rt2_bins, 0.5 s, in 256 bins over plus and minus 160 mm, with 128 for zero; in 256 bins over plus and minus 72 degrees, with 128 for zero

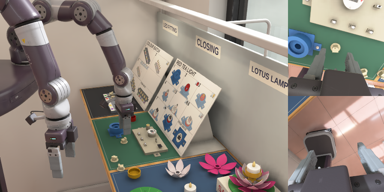R 367 -280 160, 1 0 -100, 0 -100 0, 94. L 469 117 65, -1 1 -100, 47 -88 -1, 46. Base. Camera 705 -1041 700, -12 91 -39, 99 13 -2

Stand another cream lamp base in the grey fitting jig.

0 128 128 128 128 128 128 0 127 128 114 128 127 143 131 128 128 128
